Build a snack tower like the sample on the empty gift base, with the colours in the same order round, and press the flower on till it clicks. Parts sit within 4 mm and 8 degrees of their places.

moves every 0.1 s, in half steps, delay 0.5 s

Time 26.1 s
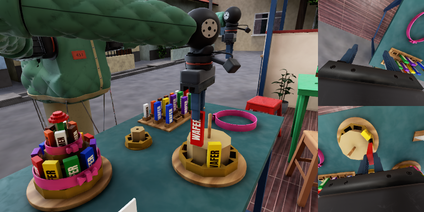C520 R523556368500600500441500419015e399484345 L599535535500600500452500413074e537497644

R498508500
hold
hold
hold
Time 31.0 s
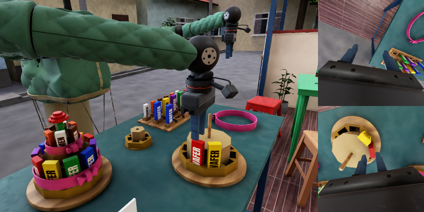C520 R524565371500600500445500417034e401488345 L599535535500600500452500413074e537497644

R499496597502462500500e547502521
R499496595502464500500
R501496597500462500500
R501494597500462500500
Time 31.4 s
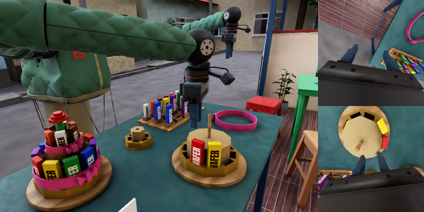C520 R524564386500600500465500406034e406487347 L599535535500600500452500413074e537498644

R501496597502464500500
R499496595502464500500
R499496595500462500500e558502536
R501494595500462500500
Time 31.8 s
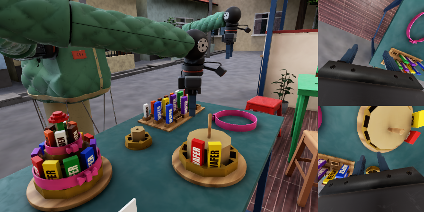C520 R525564407500600500492500400034e414486351 L599535535500600500452500413074e537497644

R501494595502464500500
R499496597502464500500
R501496595500464500500
R501496595500462500500
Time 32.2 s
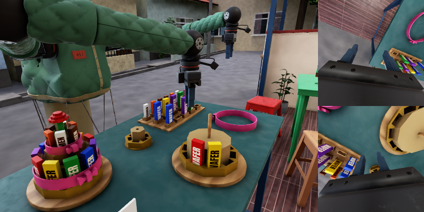C520 R526563427500600500520500402034e424486357 L599535535500600500452500413074e537497644

R500496591502464500500e560506550
R499496581502468500500
R498498571500472500500
R498506555500474500500
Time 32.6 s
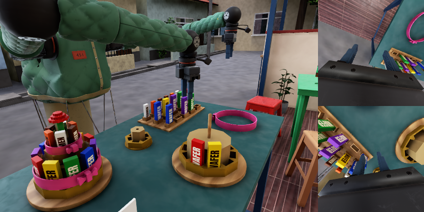C520 R526563448500600500546500411034e436486365 L599535535500600500452500413074e537497644

R498516536502476498500
R499524522502480498500
R497524510500488500500
R496516502500494500500
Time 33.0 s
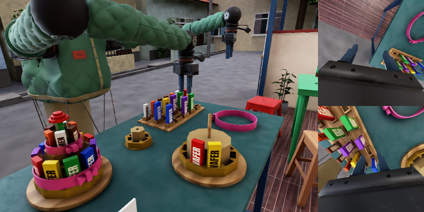C520 R527563466499600500567501426034e446486373 L599535535500600500451500413074e537497644

hold
hold
R498496500
hold
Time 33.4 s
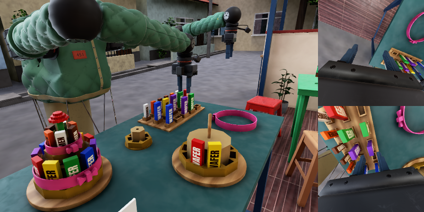C520 R527567474500600501578501437034e449489376 L599535535500600500451500413074e537497644

R498502500
R498512500
R498522498498502500500
R498528498
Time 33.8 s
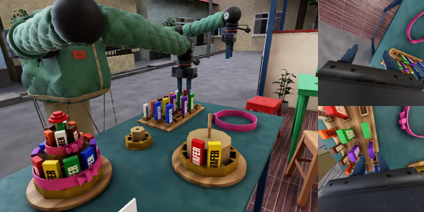C520 R527568474500600501579501438034e449490376 L599535535500600500452500413074e537497644

R498528498
R498520500
R498510500
hold
hold
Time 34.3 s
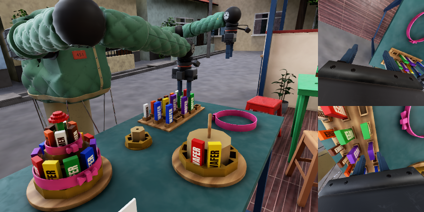C520 R527572474499600500578500438034e450492377 L599535535500600500452500413074e537497644

R496496500500500498478
hold
R498498498
R498498498500500500495
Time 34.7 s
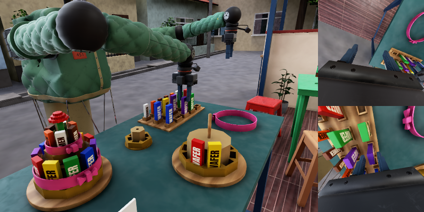C520 R528577474499600500578500438034e451494377 L599535535500600500451500413074e537497644

hold
hold
R498482500
R498466498500498500500
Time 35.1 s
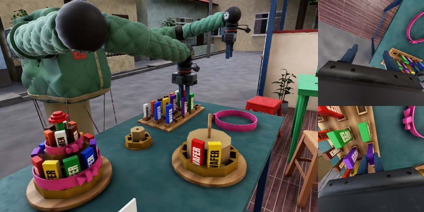C520 R527576474500600500578500438015e451494377 L599535535500600500452500413074e537497644

R496452496500496500500
R495448491500492500500
R493454475500488500500
R493466458500484500500e480486482
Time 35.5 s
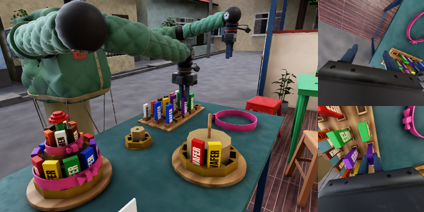C520 R528576474500600500578500438015e450493377 L599535535500600500452500413074e537497644

R491478437500482500500
R489482419500480500500
R485480401500476500500
R484480397500474500500
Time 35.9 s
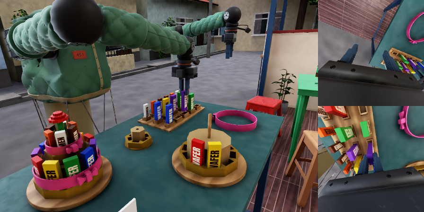C520 R527566471500600500582500442015e448488375 L599535535500600500451500413074e537497644

R486480393500474500500
R486480393500476500500
R486480395500476500500e446502464
R486480393500474500500e446496468
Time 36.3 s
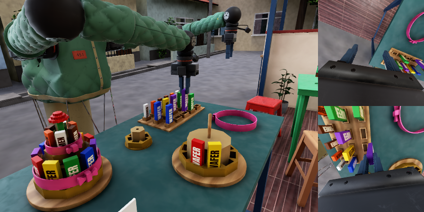C520 R525562455500600500590500456015e437487366 L599535535500600500452500413074e537497644

R484480393498474500500e450504471
R484482391498474500500e451506473
R486480393500474500500
R486480395500474500500
